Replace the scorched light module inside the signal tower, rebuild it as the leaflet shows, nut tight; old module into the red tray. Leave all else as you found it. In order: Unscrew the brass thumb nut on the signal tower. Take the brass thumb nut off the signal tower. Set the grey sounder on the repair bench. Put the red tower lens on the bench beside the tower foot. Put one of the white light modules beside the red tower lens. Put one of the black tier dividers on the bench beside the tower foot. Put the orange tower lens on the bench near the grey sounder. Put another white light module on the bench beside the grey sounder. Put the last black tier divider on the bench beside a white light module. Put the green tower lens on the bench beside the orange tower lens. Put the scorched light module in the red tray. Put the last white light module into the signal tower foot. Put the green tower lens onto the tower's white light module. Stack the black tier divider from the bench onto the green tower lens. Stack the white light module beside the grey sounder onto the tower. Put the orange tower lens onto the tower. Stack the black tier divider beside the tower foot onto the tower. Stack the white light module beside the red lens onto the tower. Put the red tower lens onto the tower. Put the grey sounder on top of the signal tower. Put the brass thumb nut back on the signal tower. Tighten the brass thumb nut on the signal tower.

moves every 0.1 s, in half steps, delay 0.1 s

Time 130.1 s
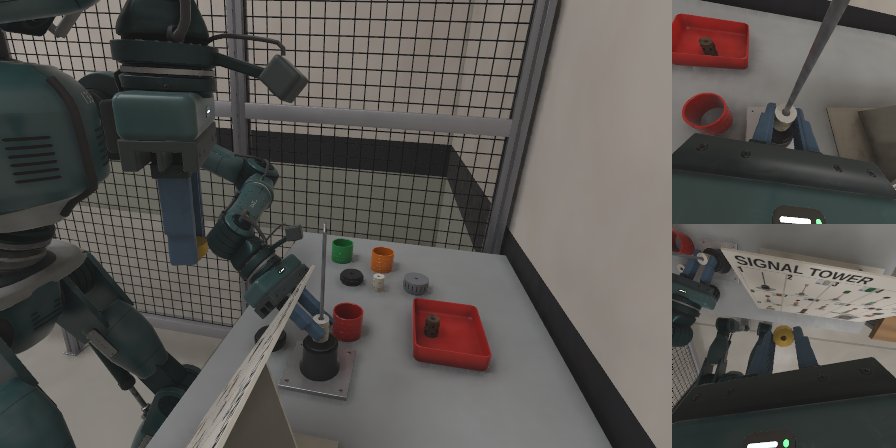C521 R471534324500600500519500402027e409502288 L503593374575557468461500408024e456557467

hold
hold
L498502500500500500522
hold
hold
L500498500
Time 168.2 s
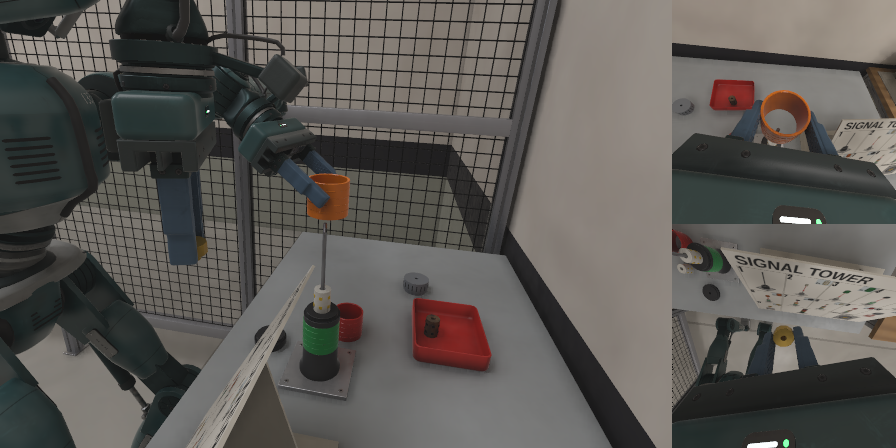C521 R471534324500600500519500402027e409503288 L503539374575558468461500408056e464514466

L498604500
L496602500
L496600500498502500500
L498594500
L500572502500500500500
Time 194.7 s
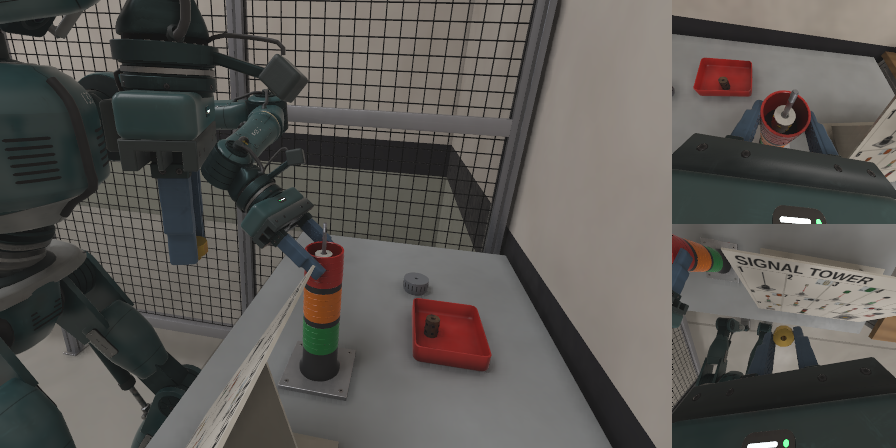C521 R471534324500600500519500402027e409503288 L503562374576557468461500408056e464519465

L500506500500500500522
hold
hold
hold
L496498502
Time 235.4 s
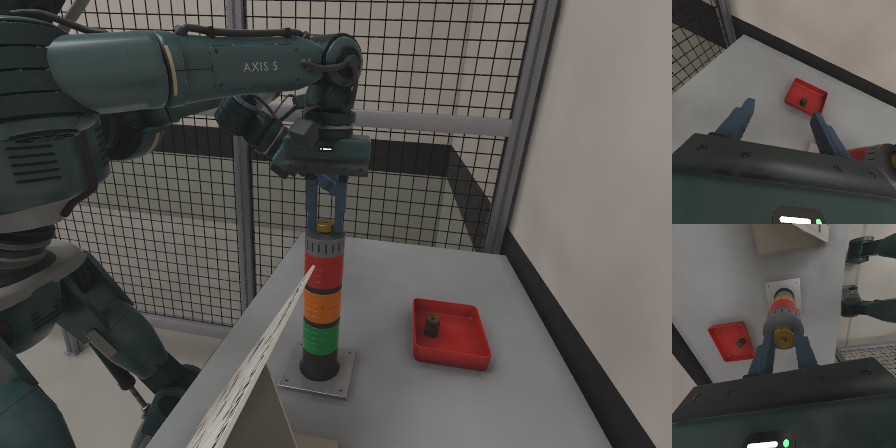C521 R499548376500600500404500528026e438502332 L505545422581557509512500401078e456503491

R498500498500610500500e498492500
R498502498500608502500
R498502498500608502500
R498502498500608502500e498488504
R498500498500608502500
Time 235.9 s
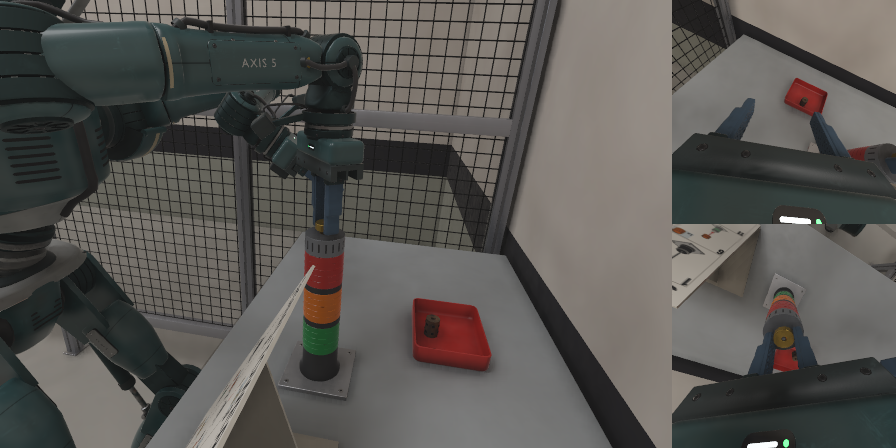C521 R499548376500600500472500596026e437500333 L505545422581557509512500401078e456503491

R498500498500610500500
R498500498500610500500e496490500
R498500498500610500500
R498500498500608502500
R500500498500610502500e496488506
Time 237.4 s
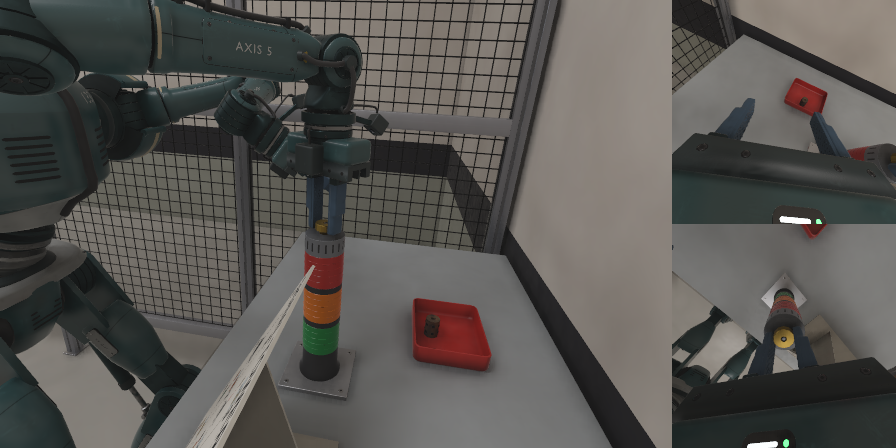C521 R499548376500600500576500434026e435493335 L505545422581557509512500401078e456503491

R500500498500502500524
hold
hold
hold
hold
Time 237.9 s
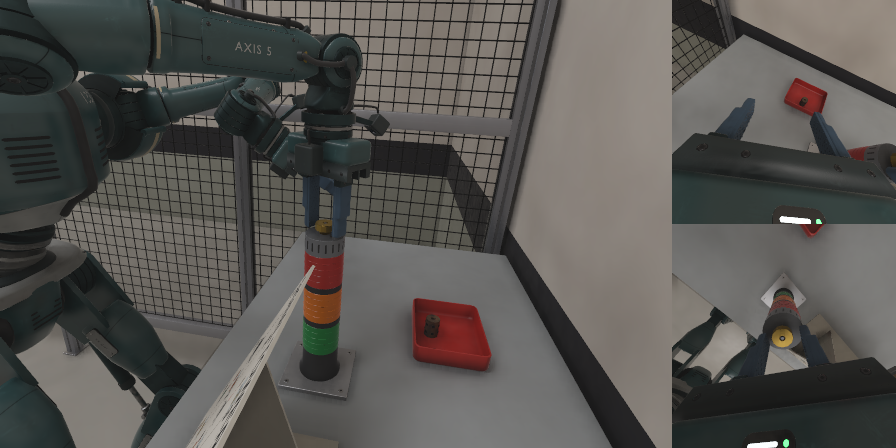C521 R499548375500600500575500434050e435493335 L505545422581557509512500401078e456503491

hold
R500498500
R500484500
R500464502
R494442504500494500500
R486430504498486500500
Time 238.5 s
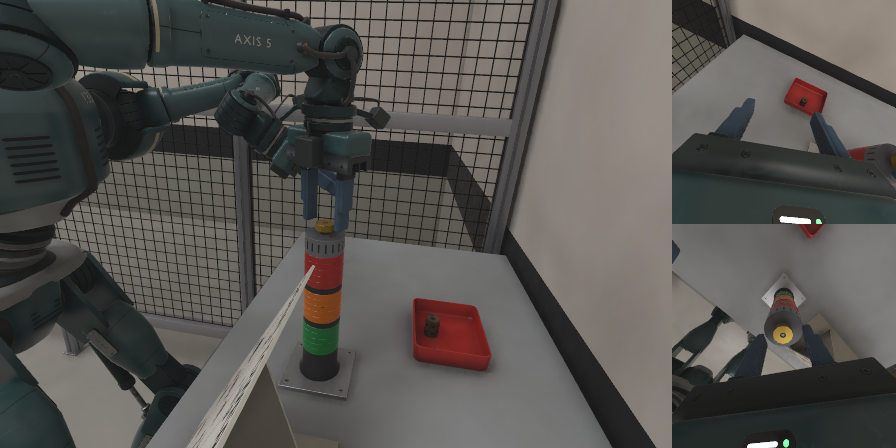C521 R499543376500600500575500434050e434490336 L505545422581557509512500401078e456503491

R474436506498476500500
R468454507500470500500e482470490
R466466507500468502500e480476486
R466474507500470502500e484480486
R474480506500476500500
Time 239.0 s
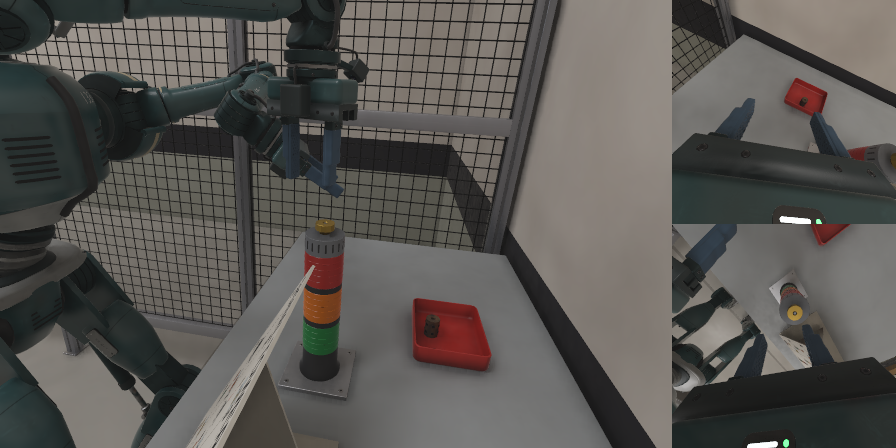C521 R491530377500600499589500454050e430483334 L505545422581557509512500401078e456503491

R484486504500484500500
R492494502
hold
hold
hold
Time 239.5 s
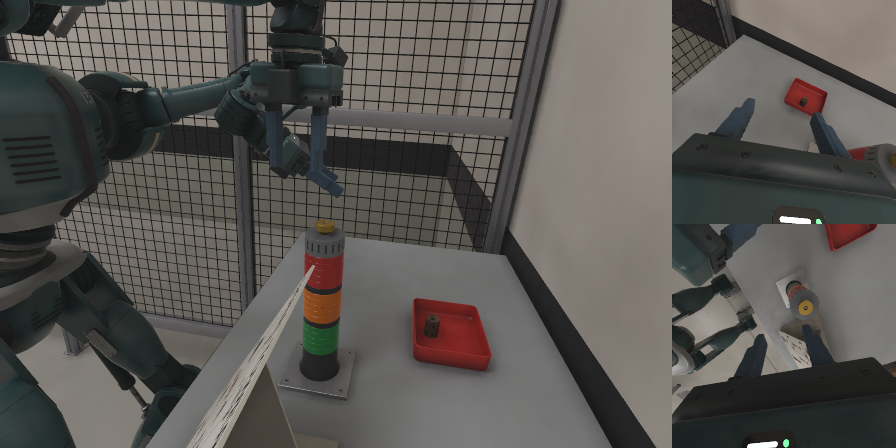C521 R488527378500600499593500463050e429482332 L505545422581557509512500401078e456503491

R500500500
hold
hold
hold
hold
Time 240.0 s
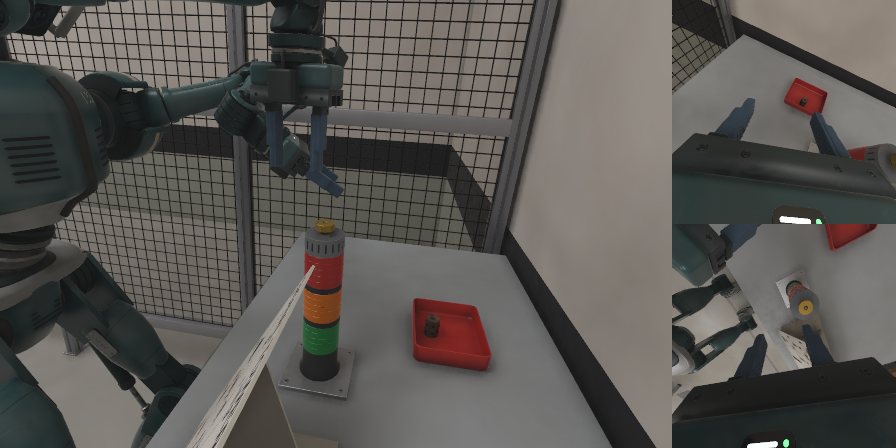C521 R488527378500600499593500463050e429482333 L505545422581557509512500401078e456503491

hold
hold
hold
hold
hold
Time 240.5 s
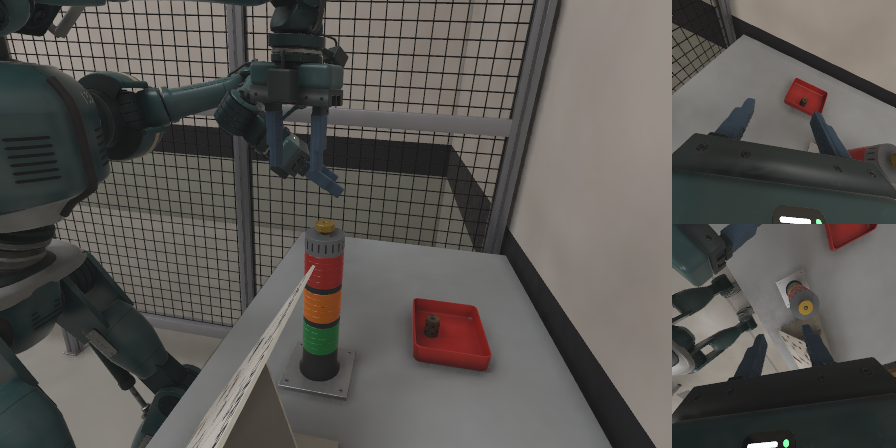C521 R488527378500600499593500463050e429482333 L505545422581557509512500401078e456503491

done
